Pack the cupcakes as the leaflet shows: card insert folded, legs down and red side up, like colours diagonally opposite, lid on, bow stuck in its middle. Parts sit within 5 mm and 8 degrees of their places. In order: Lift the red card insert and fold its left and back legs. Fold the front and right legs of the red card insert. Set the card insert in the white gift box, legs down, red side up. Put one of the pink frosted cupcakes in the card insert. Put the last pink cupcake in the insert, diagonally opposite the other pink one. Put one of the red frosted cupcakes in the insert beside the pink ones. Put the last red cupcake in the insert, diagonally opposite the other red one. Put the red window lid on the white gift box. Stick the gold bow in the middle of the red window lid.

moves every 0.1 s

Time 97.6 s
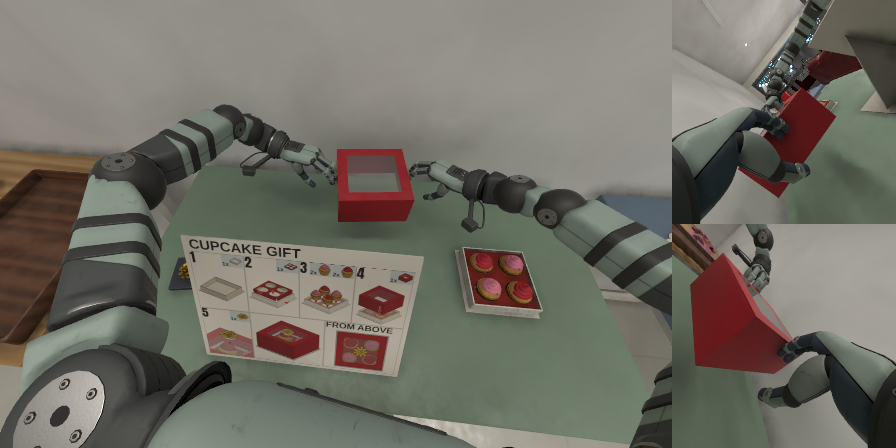C555 R548621362462585537439447559050t512508604i520569606m505571605r492534555e610579268 L489621367551584483420554527050t513492605i520429606m505429605r492466556e421574320 E514555

Ri505513498 B503493485
B502493486
B502493488
Ri504514499 B501495490
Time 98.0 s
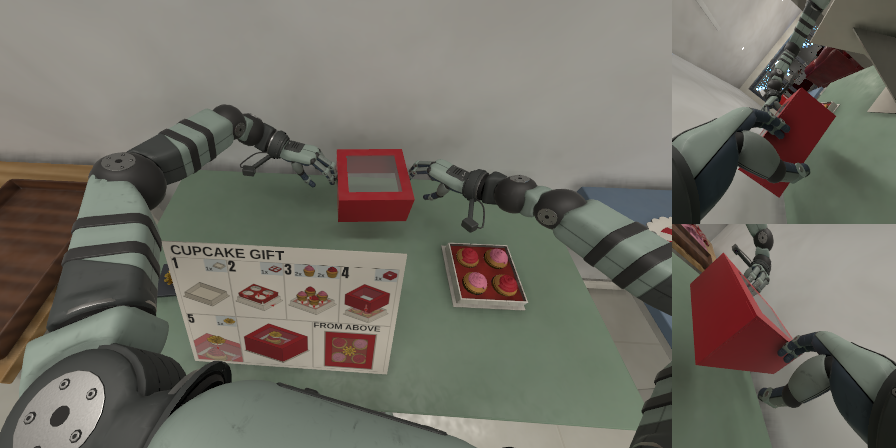C555 R548621362462585537439447559050t512508604i520570605m505571605r492534555e611579268 L489621367551584483420554527050t513492605i520429606m505429605r492466556e421574320 E514555

B501496492
B501497494
Ri505513498 Lm498490500 B501498496
Ri505512498
